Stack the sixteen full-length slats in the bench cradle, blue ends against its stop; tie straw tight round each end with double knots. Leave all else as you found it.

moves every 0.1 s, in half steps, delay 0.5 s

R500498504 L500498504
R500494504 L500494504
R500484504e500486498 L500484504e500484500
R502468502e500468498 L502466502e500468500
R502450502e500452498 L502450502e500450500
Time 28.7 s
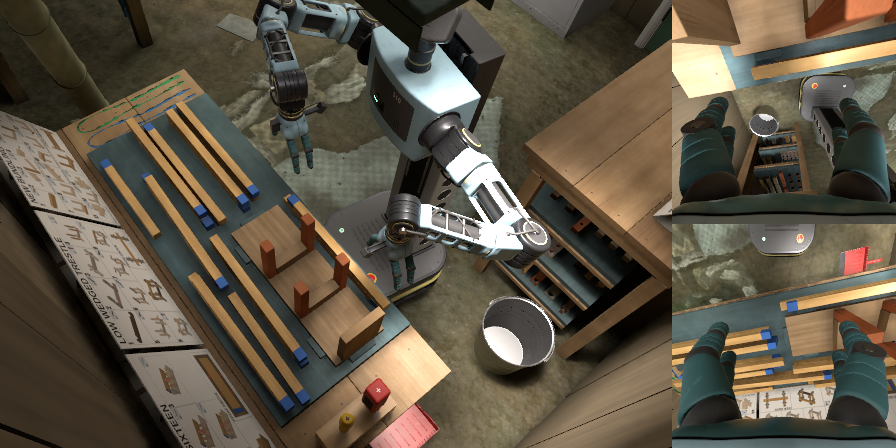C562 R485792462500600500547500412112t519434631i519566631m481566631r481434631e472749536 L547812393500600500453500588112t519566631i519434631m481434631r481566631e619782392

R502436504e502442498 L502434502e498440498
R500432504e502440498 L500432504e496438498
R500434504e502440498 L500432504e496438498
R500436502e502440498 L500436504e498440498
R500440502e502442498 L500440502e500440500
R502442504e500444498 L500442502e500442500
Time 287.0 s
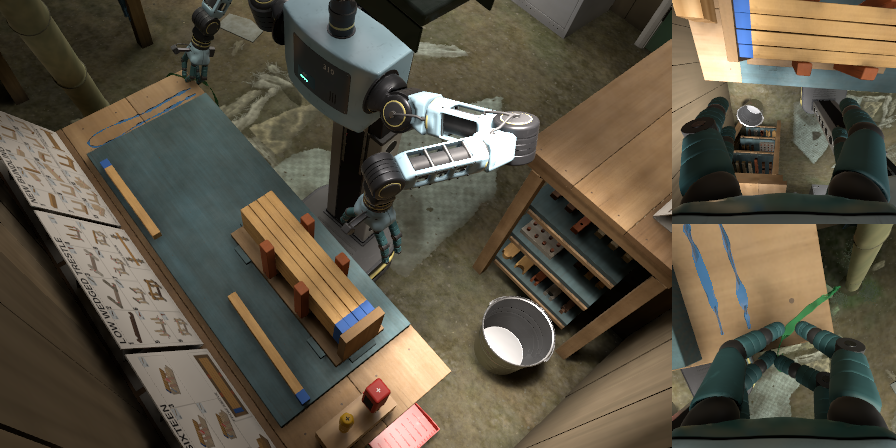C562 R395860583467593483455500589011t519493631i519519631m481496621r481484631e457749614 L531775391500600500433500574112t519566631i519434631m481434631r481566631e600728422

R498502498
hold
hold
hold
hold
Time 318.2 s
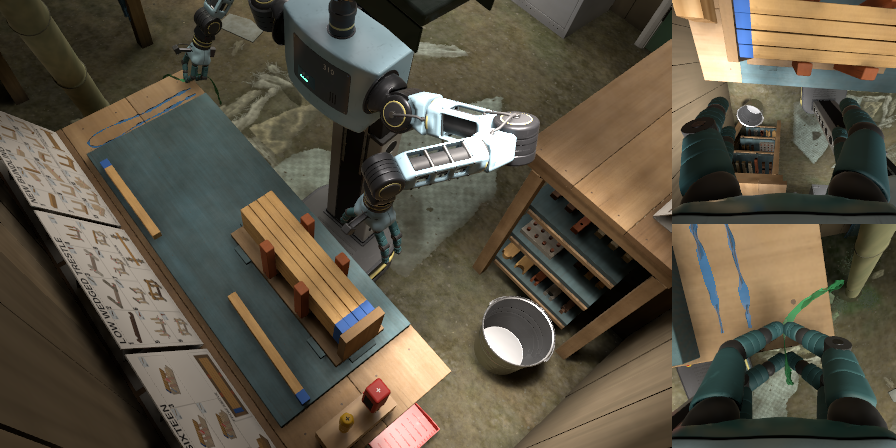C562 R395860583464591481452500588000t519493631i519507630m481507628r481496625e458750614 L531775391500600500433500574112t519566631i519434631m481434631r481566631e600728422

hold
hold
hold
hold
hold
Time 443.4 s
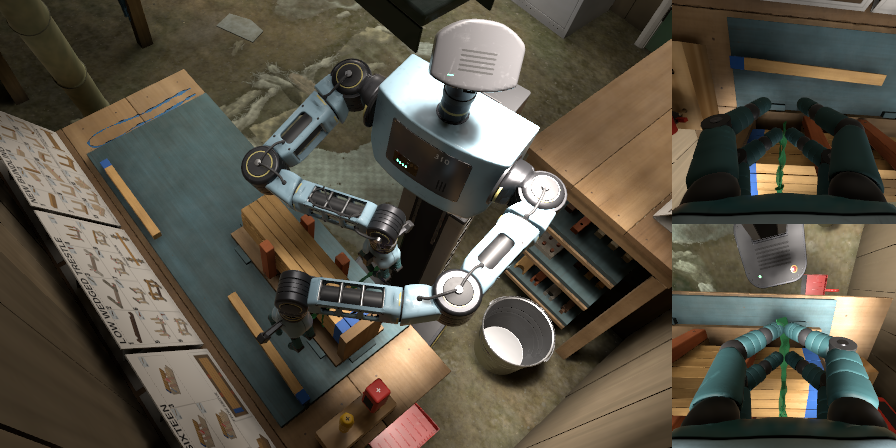C562 R540812389505600504565500424000t519493631i519508628m481508629r481492628e473768426 L488812346496600497432500573026t519521631i519479631m481492628r481509628e567751345

hold
R505500506
L500498500
R505500506 L500498498
R507498505 L498498498
hold
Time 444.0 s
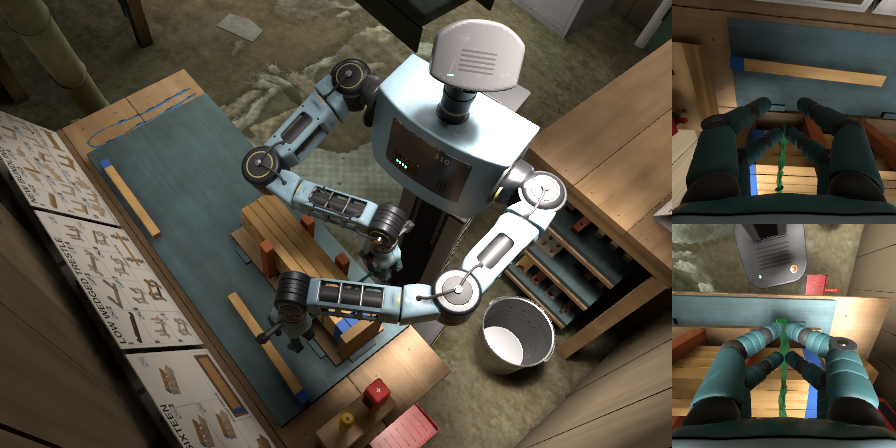C562 R540813389505600504565500424000t519493631i519508628m481508629r481492628e473768426 L488812346496600497432500573026t519521631i519479631m481492628r481509628e567751345

hold
hold
Rt500502497i500510504m500509503r500491504 Lm500490503r500510503
Rt500482500i500516504m500516503r500484504 Lm500483504r500516504
Rt500480499i500519504m500518503r500482504 Lm500481504r500518504
Rt500483501i500511501m500510501r500489501 Lm500490502r500510502
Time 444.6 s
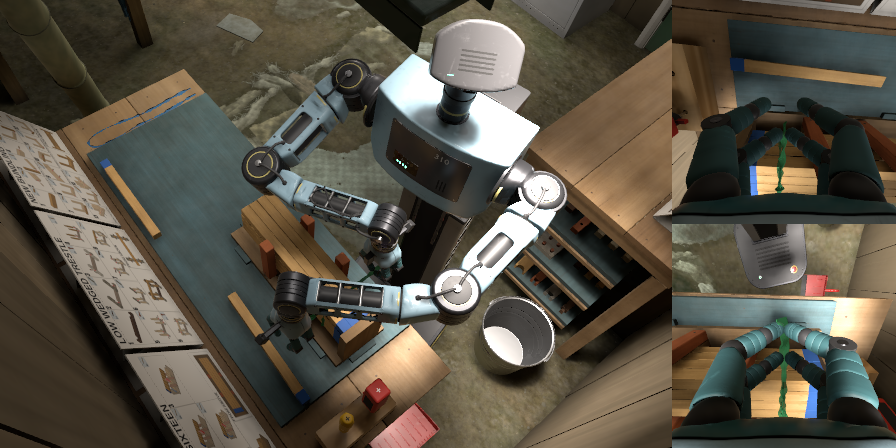C562 R540813390505600504565500424000t519493631i519508628m481508629r481492628e473768426 L488812346496600497432500574026t519521631i519479631m481492628r481509628e566751345

R500500502t500497500i500502500m500502500r500498500 Lm500499500r500501500
Ri500497500
Rm500498500
R502498502t500502501i500498500 Lm500502500r500498500
R502490502m500499500r500501500 L504490502
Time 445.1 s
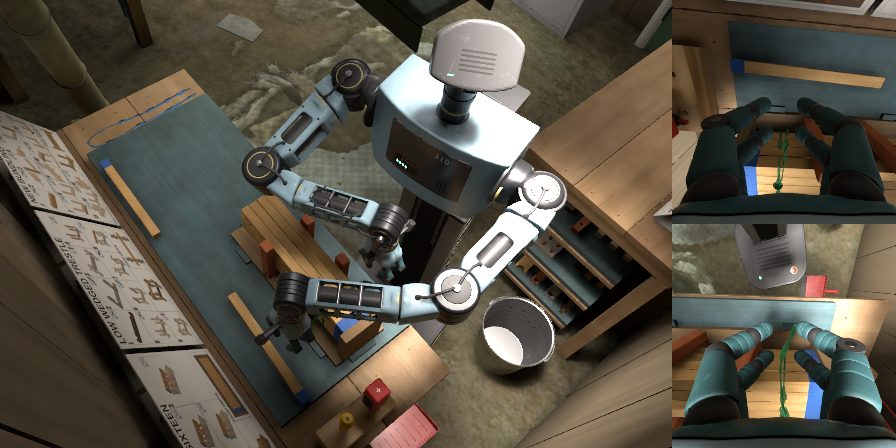C562 R541812390505600504565500424029t519478631i519522631m481522631r481478632e473768426 L487812345496600497432500573026t519521631i519479631m481477631r481523632e566750345

R502480502 L504480504
R502464502 L504464504
R502450502e495464486 L507452505
R502440500e492448483 L507442505
R500438502500502500500e492444485 L511436505
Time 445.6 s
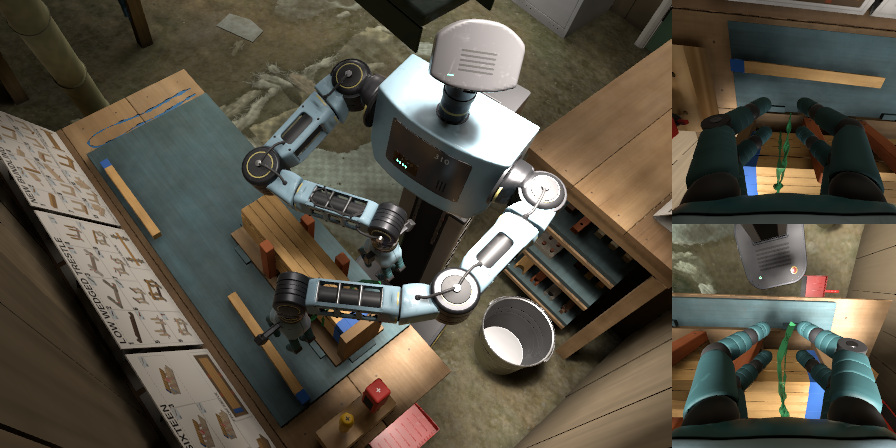C562 R541812390505600504565500424027t519478631i519521631m481522631r481478631e473768426 L487812345496600497432500573026t519521631i519479631m481478631r481522631e566750345

R493440509500506502500e483446496 L522430500500498502500
R480442518500514502500e475442509 L537424492501496506500
R461442534498526504500e461450530 L562416480503490510500
R445442548498538504500e445440554 L587408469505486514500
R430444560499548506500e439436573 L608404457508482517500
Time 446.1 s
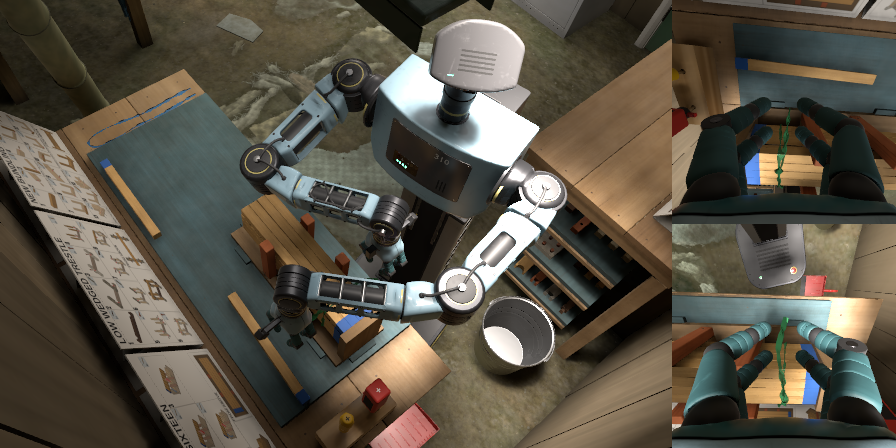C562 R541804390505600504565500424026t519479632i519521631m481521631r481479631e473763424 L488804346496600497432499573026t519521631i519479631m481479631r481521631e567747344

R420446565499554506500e439442589 L620404451508482519500
R418450567499556506500 L620410451508482519500
R422454562499552506500 L612418454508482517500
R435466553501542506500 L593436462507484513500
R450476539501532506500 L570454473507488509500
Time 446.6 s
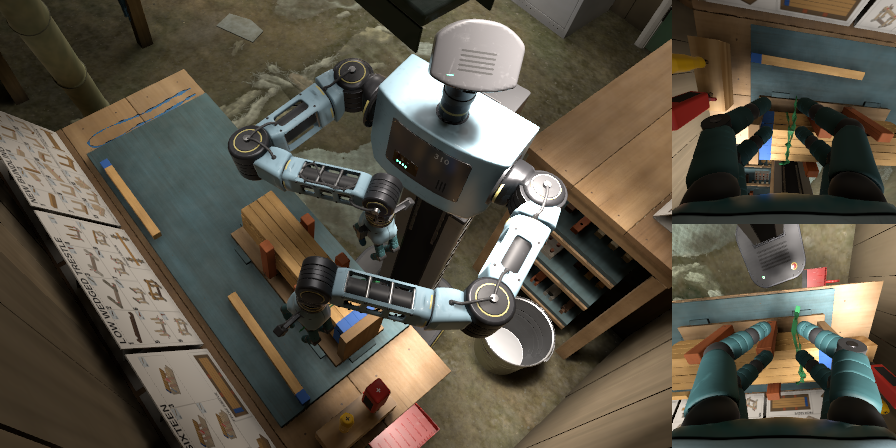C562 R534792395504600502553499415026t519479632i519521631m481521631r481479631e467752427 L498788342489599498428494570026t519521631i519479631m481479631r481521631e577741336

R470486525502520504500 L543472484
hold
hold
hold
hold
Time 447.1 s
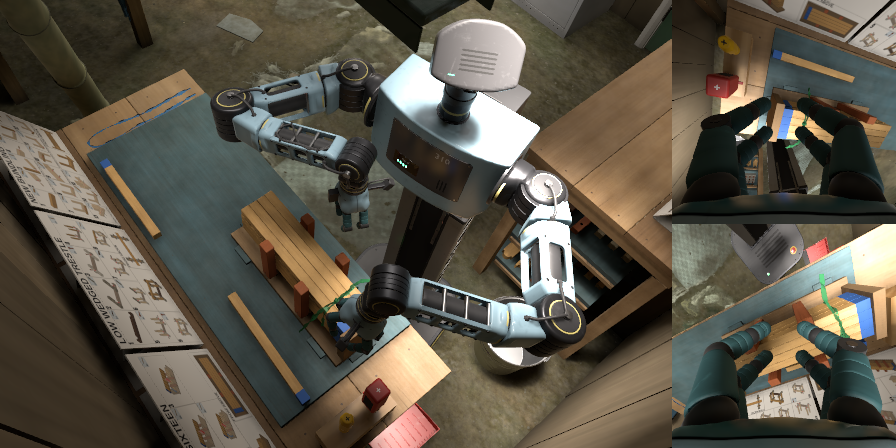C562 R518783408501600499520499402026t519479632i519521631m481521631r481479631e455743448 L520771333476597500422480559026t519521631i519479631m481479631r481521631e607738327

hold
hold
hold
L498500502
hold
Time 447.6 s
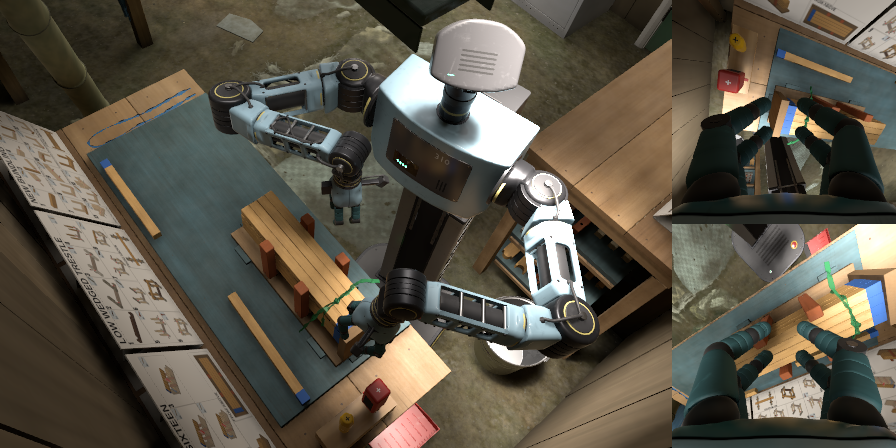C562 R516782409500600500515500401026t519479632i519521631m481521631r481479631e454742450 L523769332475597501421479558026t519521631i519479631m481479631r481521631e610738327

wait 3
R500504502 L502504502
R500518502e500518502 L502516502e502512502
R500536502e500536502 L502536502e502532502
R500552502e500554502 L502552502e500552500
R500560502e500560502 L500560502e500558500
R502560502e500560502 L500560502e500558500
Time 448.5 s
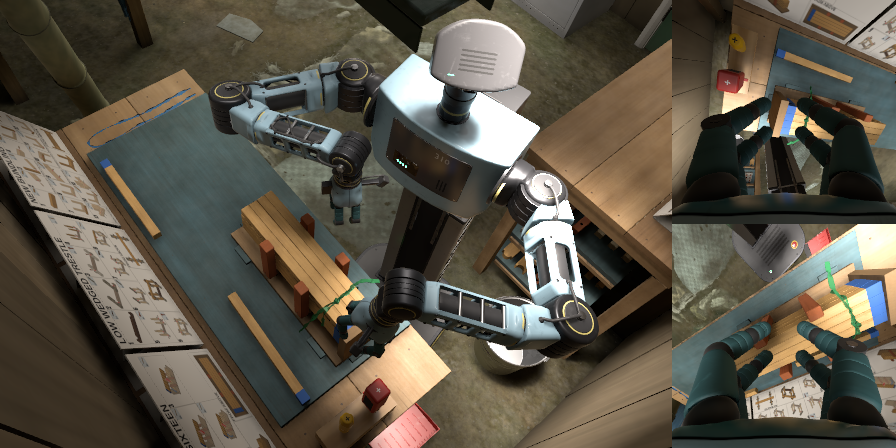C562 R516782409500600500515500401026t519479632i519521631m481521631r481479631e454742450 L522769332475597501421479558026t519521631i519479631m481479631r481521631e610738327

R502550502e500552500 L500550502e498552500
R502532502e500536500 L502530504e498538500
hold
hold
hold
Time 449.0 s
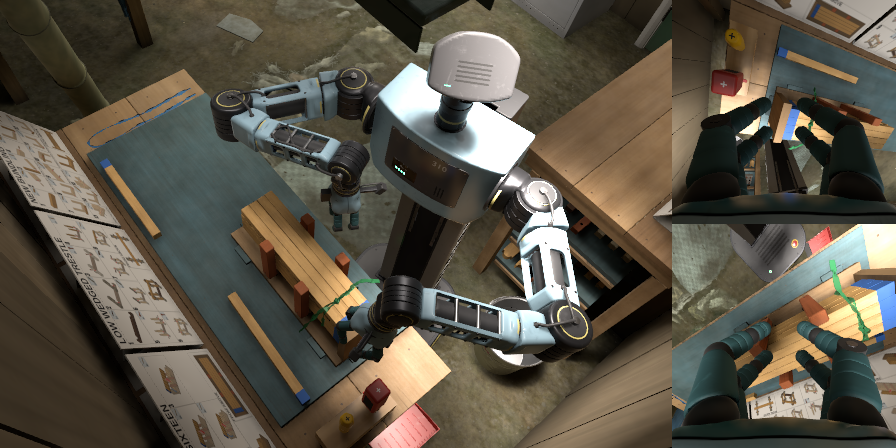C562 R516791409500600500515500401026t519479632i519521631m481521631r481479631e454749451 L523778332475597501421479558026t519521631i519479631m481479631r481521631e610744327

hold
hold
B499495499
B498487498
B496476496
B494466494
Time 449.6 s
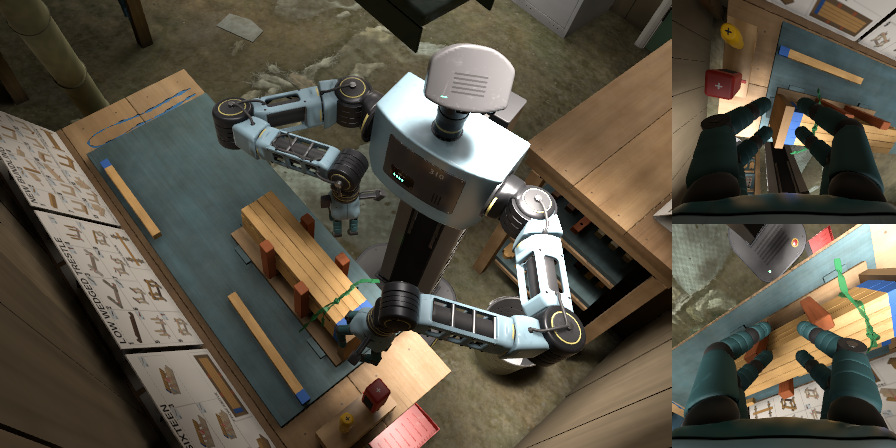C562 R516796409500600500515500401026t519479632i519521631m481521631r481479631e454756450 L523783332475597501421479558026t519521631i519479631m481479631r481521631e610751327

B492457492
B491449491
B489443490
B489439489
B488436488
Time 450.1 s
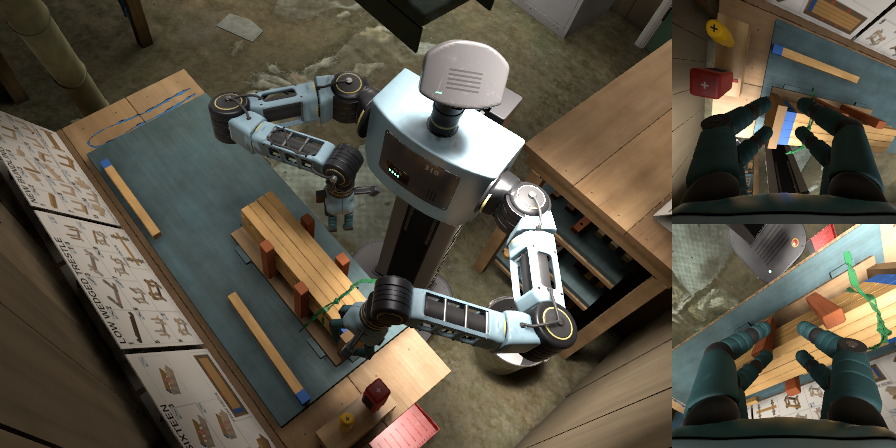C562 R512796414499600501515501401026t519479632i519521631m481521631r481479631e451756455 L518783337475597502422478559026t519521631i519479631m481479631r481521631e605751330

B488435488
B488436489
B489439489
L502500500 B490443490
B491448491
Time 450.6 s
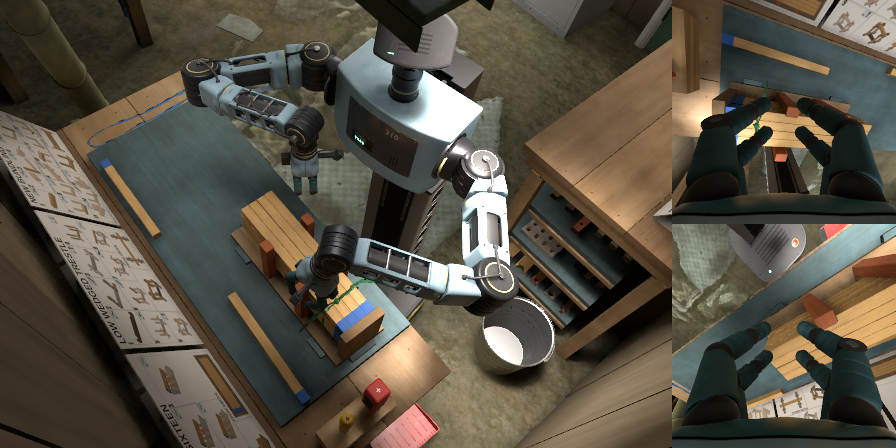C562 R491796440500600500511500401026t519479632i519521631m481521631r481479631e433756481 L494783362475597503424479562026t519521631i519479631m481479631r481521631e583751351

B492456492
B493465494
B495474496
B497484497
hold
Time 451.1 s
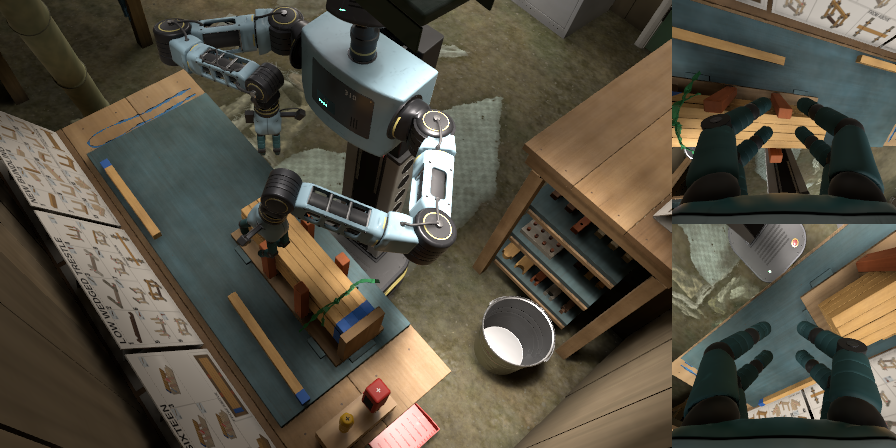C562 R469796469500600500507500400026t519479632i519521631m481521631r481479631e413756513 L468783392476597503427479565026t519521631i519479631m481479631r481521631e557751377

hold
hold
hold
hold
hold
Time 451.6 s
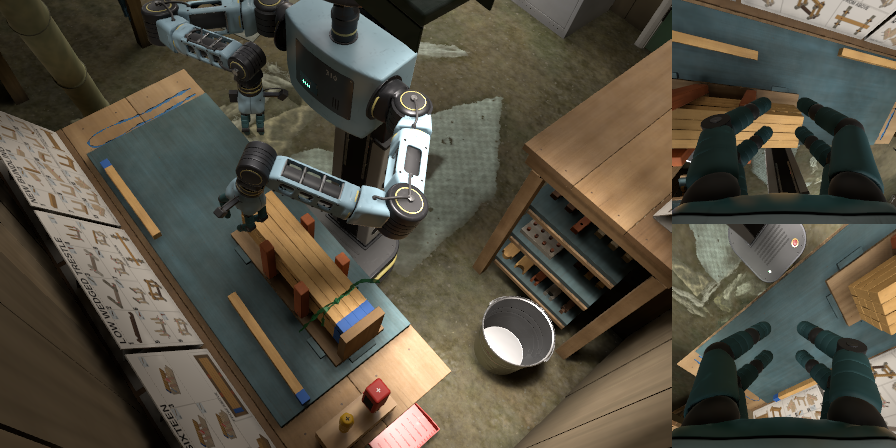C562 R459796483500600500505500400026t519479632i519521631m481521631r481479631e403756529 L457783405476597504428479566026t519521631i519479631m481479631r481521631e545751390

hold
hold
hold
hold
hold
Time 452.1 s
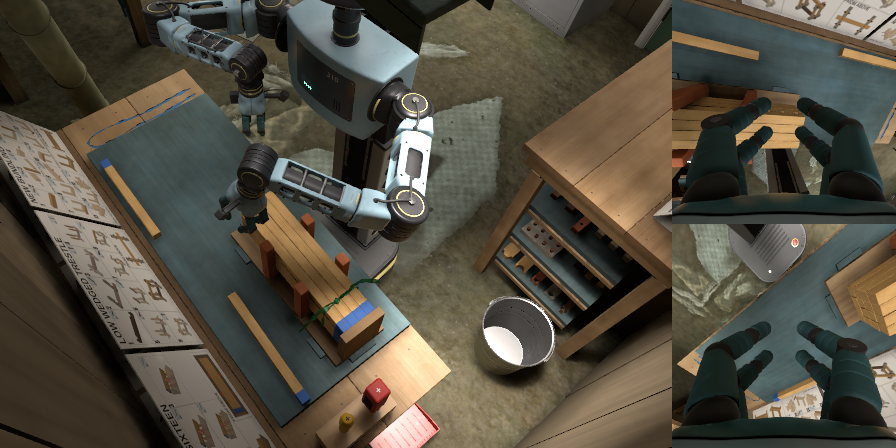C562 R460796482500600500505500400026t519479632i519521631m481521631r481479631e403756530 L458783404476597504428479566026t519521631i519479631m481479631r481521631e544751390

R493500507500506500500
R481502512500514500500
R460504518500528500500
R440506526500542500500
R419510536500558500500
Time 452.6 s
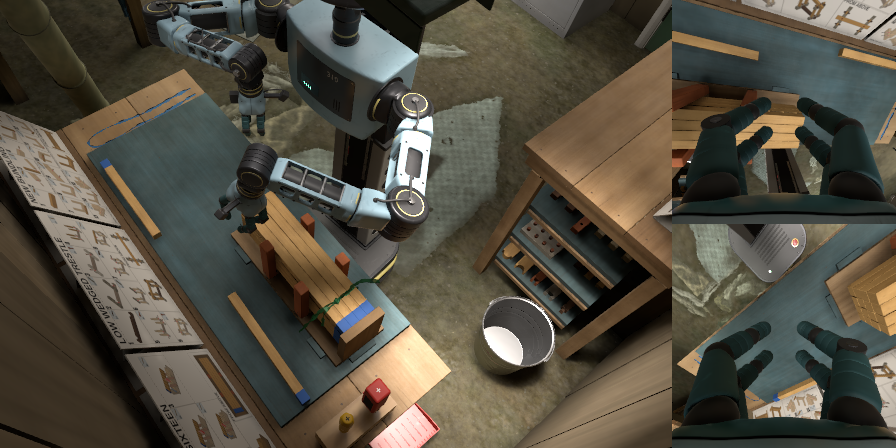C562 R460796482500600500505500400026t519479632i519521631m481521631r481479631e403756530 L458783404476597504428479566026t519521631i519479631m481479631r481521631e544751390

R404512546500570500500
R389516552500580502500
R381518556500586502500
R375520559500590502500
R373522559500594502500
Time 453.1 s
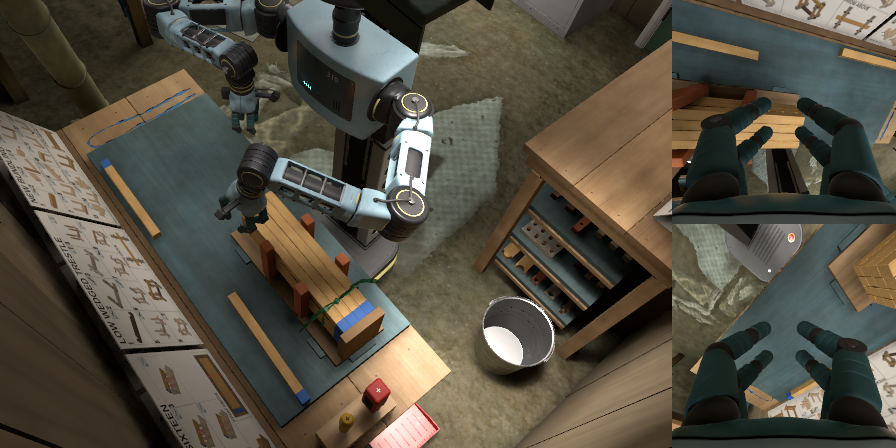C562 R451797485501600500484500401026t519479632i519521631m481521631r481479631e402757541 L458783404475597504428479566026t519521631i519479631m481479631r481521631e544751390

R373522559500594502500
R375524559500592502500
R379530559502588502500
R381536556502586504500
R379548557504590504500
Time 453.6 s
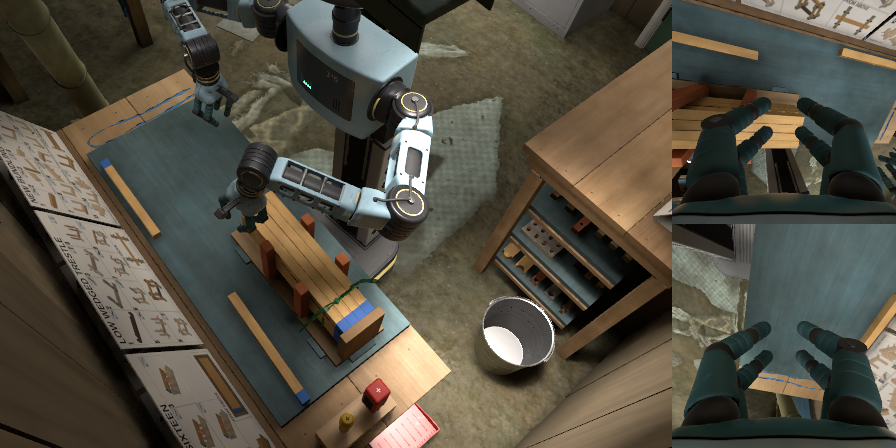C562 R430800495501600500437500422026t519479632i519521631m481521631r481479631e406757564 L458783405475597504428479566026t519521631i519479631m481479631r481521631e544751390

R373560559506592503500
R370574562508596501500
R366584562508596501500
R367590560508592501500
R373592559508586501500
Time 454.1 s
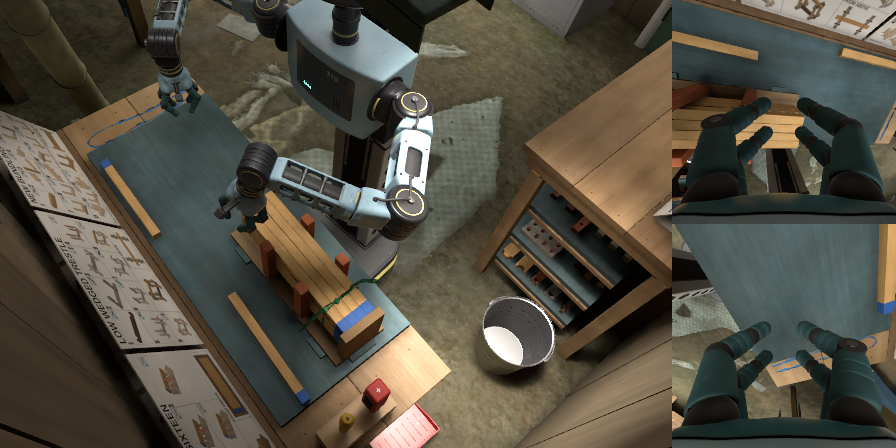C562 R403807507501600500402501480026t519479632i519521631m481521631r481479631e415756582 L458783405476597504428479566026t519521631i519479631m481479631r481521631e544751390

R385590556508574501500
R395586555508562499500
R407584554506548501500e476522458
R417584553504538502500
R425580550502530502500
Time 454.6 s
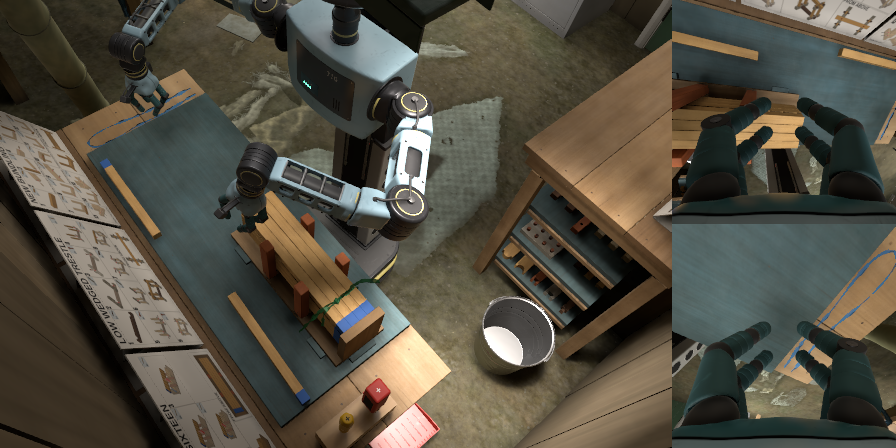C562 R379822518504600504407502538026t519479632i519521631m481521631r481479631e415757582 L458783405476597504428479566026t519521631i519479631m481479631r481521631e544751390

R430576547502526502500
R446564538502518502500
R461550528502514504500
R478530516
hold
